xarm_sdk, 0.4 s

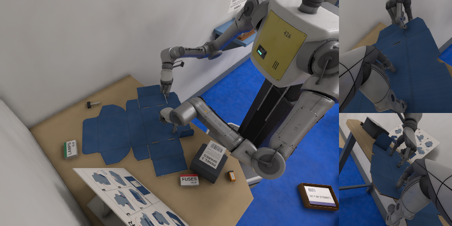R 528 -184 8, 13 32 -94, 35 87 35, 24, tips 15 22 125, 17 77 123, 7 47 79, -11 44 70. L 580 27 18, 0 -1 -100, -31 95 -1, 49, tips 11 -6 134, 16 -95 136, 7 -47 80, -11 -44 71. Base. Camera 776 581 814, -21 -60 -77, -96 28 4
right.set_servo_cartesian([528.1, -184.2, 7.9, 159.6, 0.1, 158.3])
right.set_gripper_position(200)
right.move_thumb(14.7, 21.6, 124.5)
right.move_index(17.0, 77.3, 122.9)
right.move_middle(6.6, 47.1, 78.6)
right.move_ring(-10.7, 43.8, 69.8)
left.set_servo_cartesian([580.3, 27.0, 18.1, -179.5, -0.3, -161.7])
left.set_gripper_position(399)
left.move_thumb(11.3, -6.1, 133.7)
left.move_index(16.0, -94.8, 135.8)
left.move_middle(6.6, -47.2, 79.9)
left.move_ring(-10.7, -43.7, 71.0)
base.move(0.0, 0.0, 0.0)

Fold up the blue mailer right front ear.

right.set_servo_cartesian([529.9, -160.3, 14.0, 159.8, 0.1, 158.2])
right.set_gripper_position(242)
right.move_thumb(14.3, 18.3, 122.1)
right.move_index(16.4, 82.7, 123.0)
right.move_middle(6.6, 46.7, 80.2)
right.move_ring(-10.7, 43.3, 71.5)
left.set_servo_cartesian([580.7, 28.3, 11.4, -179.8, -0.4, -161.7])
left.set_gripper_position(419)
left.move_thumb(11.3, -5.2, 133.8)
left.move_index(16.1, -97.8, 134.8)
left.move_middle(6.6, -47.2, 80.7)
left.move_ring(-10.7, -43.7, 71.1)
base.move(0.0, -0.1, 0.0)
